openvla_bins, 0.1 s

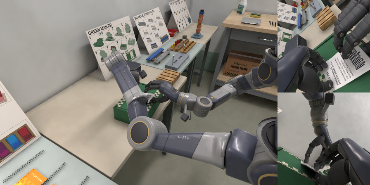R 46 9 839, -78 17 60, -44 -83 -33, 30, tips 15 22 124, 21 68 125, 3 68 125, -12 65 121, -27 69 110. L -30 -2 878, -4 80 60, -43 53 -73, 30, tips 16 -24 125, 21 -70 125, 4 -69 125, -13 -70 122, -27 -72 109. Base. Camera 1402, 0 -81 -59

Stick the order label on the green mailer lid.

128 128 128 128 128 128 95 128 128 128 128 128 128 128 128 128 128 128 128 128 128 128 128 128 128 128 128 128 79 128 128 128 128 128 128 128 128 128 128 128 128 128 128 128 128 128 128
